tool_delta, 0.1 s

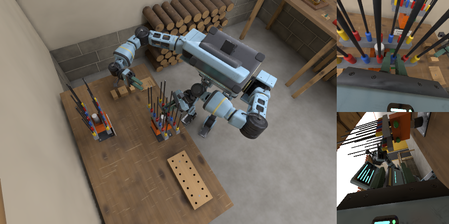R -105 938 670, 82 0 -57, 0 100 0, 44. L 47 900 492, -79 57 -24, -30 0 96, 13. Base. Camera 1876, 6 88 47, 100 -7 0

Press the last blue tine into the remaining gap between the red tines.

R500500500 L501500499500500500515 B500500500
